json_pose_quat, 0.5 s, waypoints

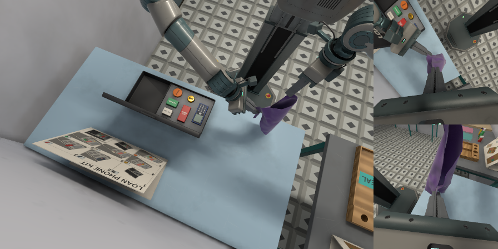R 499 -18 180, -20 69 -69, 97 26 -2, 2. L 475 37 348, 5 -3 -100, -92 39 -6, 2. Base. Camera 905 -177 903, -30 -10 -95, -41 91 3
{"right": {"position": [0.499, -0.018, 0.180], "rotation": [0.316, -0.564, -0.727, -0.231], "gripper": 0.002}, "left": {"position": [0.475, 0.037, 0.348], "rotation": [0.012, -0.550, 0.834, -0.027], "gripper": 0.002}, "base": [0.000, 0.000, 0.000]}

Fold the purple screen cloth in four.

{"right": {"position": [0.467, -0.030, 0.202], "rotation": [0.223, -0.598, -0.758, -0.137], "gripper": 0.000}, "left": {"position": [0.451, 0.065, 0.329], "rotation": [0.013, -0.359, 0.931, -0.064], "gripper": 0.000}}
